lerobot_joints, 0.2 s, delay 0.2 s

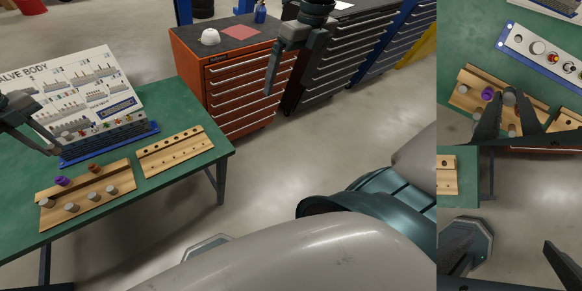R joints -16 127 20 121 -58 73 -142, 454 -396 287, 0 0 -100, 0 -100 0, 128. L joints 97 54 -93 101 -85 92 -89, 601 339 166, -1 0 -100, 69 -72 -1, 26. Torso joints 686. Base. Camera 123 -29 583, 55 -23 -80, -39 -92 0
{"right_j1.pos": -16.3, "right_j2.pos": 127.2, "right_j3.pos": 20.2, "right_j4.pos": 120.5, "right_j5.pos": -58.5, "right_j6.pos": 72.9, "right_j7.pos": -142.3, "right_grip.pos": 100, "left_j1.pos": 97.1, "left_j2.pos": 53.7, "left_j3.pos": -93.3, "left_j4.pos": 101.2, "left_j5.pos": -84.9, "left_j6.pos": 91.8, "left_j7.pos": -88.8, "left_grip.pos": 20, "t1.pos": 686.3, "forward.pos": 0.0, "left.pos": 0.0, "turn_left.pos": 0.0}

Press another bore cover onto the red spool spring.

{"right_j1.pos": -16.2, "right_j2.pos": 127.1, "right_j3.pos": 20.1, "right_j4.pos": 120.7, "right_j5.pos": -58.6, "right_j6.pos": 72.8, "right_j7.pos": -142.2, "right_grip.pos": 100, "left_j1.pos": 95.1, "left_j2.pos": 41.0, "left_j3.pos": -93.7, "left_j4.pos": 81.4, "left_j5.pos": -86.2, "left_j6.pos": 90.1, "left_j7.pos": -90.4, "left_grip.pos": 0, "t1.pos": 687.3, "forward.pos": 0.0, "left.pos": -0.1, "turn_left.pos": 0.0}
